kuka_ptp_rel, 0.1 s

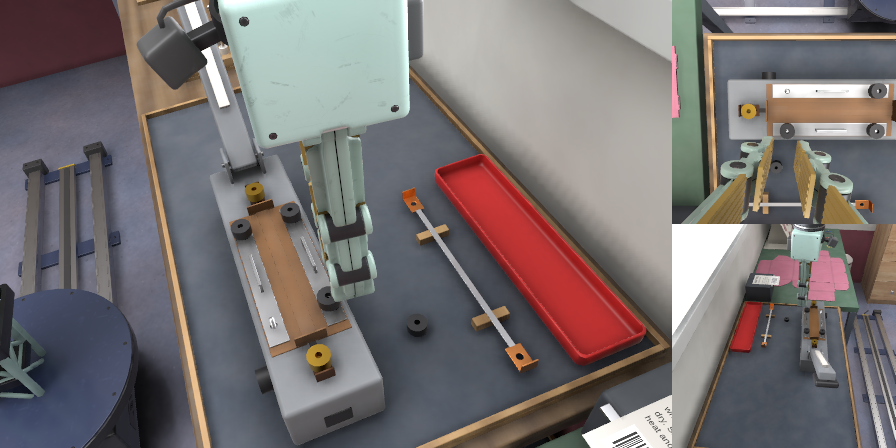R joints 41 44 102 0 34 147, 628 -511 915, 1 0 -100, 13 99 0, 27. Torso joints 150. Camera 562 -781 1245, 16 67 -72, 94 -34 -11

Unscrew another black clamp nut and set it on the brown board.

PTP_REL {A1 0.09, A2 -0.12, A3 0.49, A4 -0.63, A5 -0.11, A6 6.52}
